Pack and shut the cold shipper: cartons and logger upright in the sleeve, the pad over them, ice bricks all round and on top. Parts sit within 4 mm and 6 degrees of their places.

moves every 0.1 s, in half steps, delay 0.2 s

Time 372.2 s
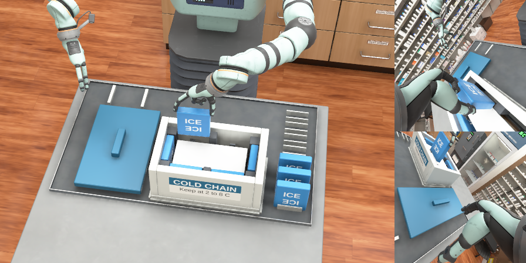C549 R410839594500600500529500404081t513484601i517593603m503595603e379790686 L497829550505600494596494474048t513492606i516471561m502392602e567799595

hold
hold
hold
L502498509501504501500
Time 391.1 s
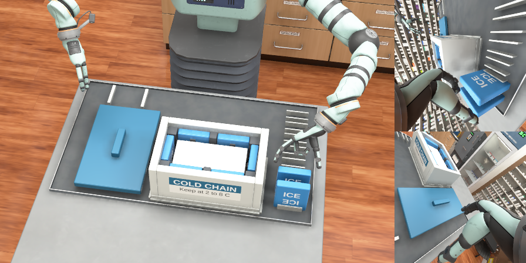C549 R410839594500600500529500404081t513484601i517593603m503595603e379790686 L568859526494571430597489480064t510505604i516471561m503387598e619829617

L503538503
L503536503
L504530502
L503524500
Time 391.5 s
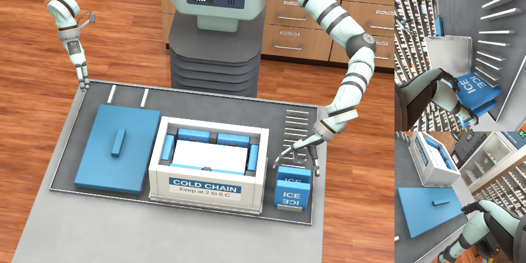C549 R410839594500600500529500404081t513484601i517593603m503595603e379790686 L568868526494571430597489480064t510505604i516471561m503387598e618834618

L501514501
hold
hold
hold
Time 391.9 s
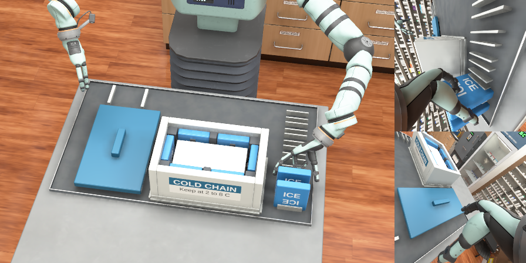C549 R410839594500600500529500404081t513484601i517593603m503595603e379790686 L569872526494571430597489480064t510505604i516471561m503387598e617836618

hold
Lt501496500m500510505
Lt502486502
Lt502483502m500511505
Lt502484501m500511505
Lt502486500m501511504
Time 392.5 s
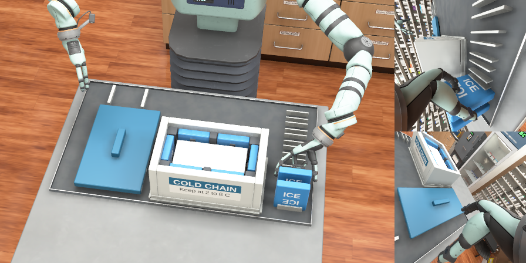C549 R410839594500600500529500404081t513484601i517593603m503595603e379790686 L568872526494571430597489480051t511496606i516471561m503394601e617836618

Lt503483499
L501498501t503479498
Lt503478498
hold
L500498503499500501500t503479497
hold
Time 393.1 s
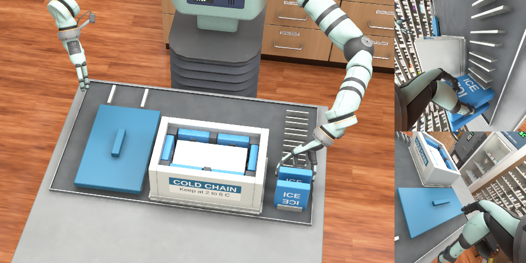C549 R410839594500600500529500404081t513484601i517593603m503595603e379790686 L569872526494571430597488480047t512491606i516471561m503393601e618836618

hold
L499486501
L499470501
L500442503
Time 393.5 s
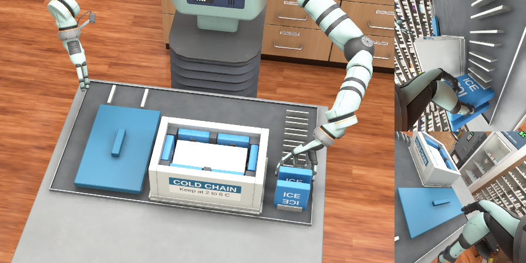C549 R410839594500600500529500404081t513484601i517593603m503595603e379790686 L569871526494571429597488480046t514490606i516471561m504391600e618836618

L501418504
L501400504
L500392503e505442488
L497388503503498503500
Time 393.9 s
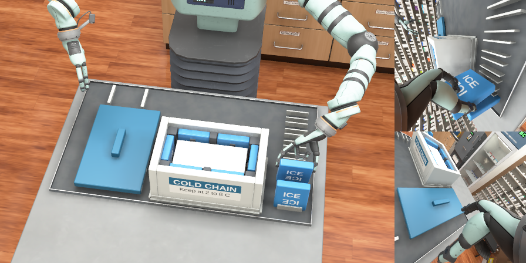C549 R410839594500600500529500404081t513484601i517593603m503595603e379790686 L569856526494570429597489480046t516489606i516471561m503391600e620828617

L493390504507496505500
L487408506512490508500
L481430506515484511500
L474456507519480515500
